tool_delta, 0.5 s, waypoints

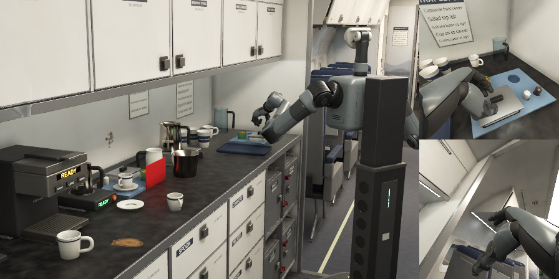R 804 383 3070, -56 32 76, -1 -93 38, 96, tips 17 -13 122, 29 106 123, 6 107 125, -13 40 67. L 303 550 2958, 20 87 46, 91 0 -41, 27, tips 17 -25 123, 25 -68 125, 6 -69 125, -13 -40 67. Base. Camera 664, 0 21 98, 100 0 0

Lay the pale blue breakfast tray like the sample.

R495361555531527612500t500500500i500500500m500500500r500500500 L500500500t500500500i500500500m500500500r500500500 B500500500
